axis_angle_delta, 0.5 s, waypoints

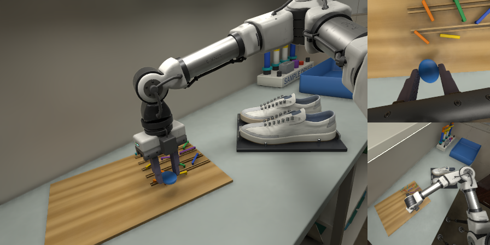R 663 44 876, 1 1 -100, -15 -99 -1, 37. Base. Camera 261 297 1212, 71 -58 -40, -67 -72 -14

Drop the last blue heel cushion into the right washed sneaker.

position: -1.5 -10.2 6.4; rotation: -0.06 0.03 1.00 8.0; gripper: 3.3
base: 0.0 0.0 0.0
